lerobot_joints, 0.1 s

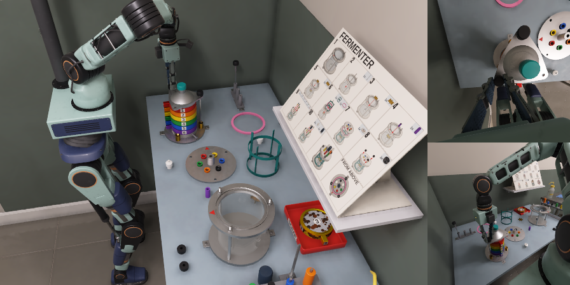R joints 47 51 89 135 -61 64 -110, 330 128 209, 0 0 -100, 17 -98 0, 25. Torso joints 430. Base. Camera 235 -1204 1065, 15 73 -67, 98 -20 0
{"j1.pos": 47.1, "j2.pos": 51.4, "j3.pos": 89.4, "j4.pos": 134.6, "j5.pos": -60.5, "j6.pos": 63.6, "j7.pos": -109.7, "grip.pos": 18, "t1.pos": 430.2, "forward.pos": 0.0, "left.pos": 0.0, "turn_left.pos": 0.0}

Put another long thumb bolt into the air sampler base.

{"j1.pos": 46.5, "j2.pos": 45.8, "j3.pos": 86.2, "j4.pos": 134.7, "j5.pos": -57.1, "j6.pos": 58.2, "j7.pos": -84.9, "grip.pos": 0, "t1.pos": 430.9, "forward.pos": 0.0, "left.pos": 0.0, "turn_left.pos": 0.0}
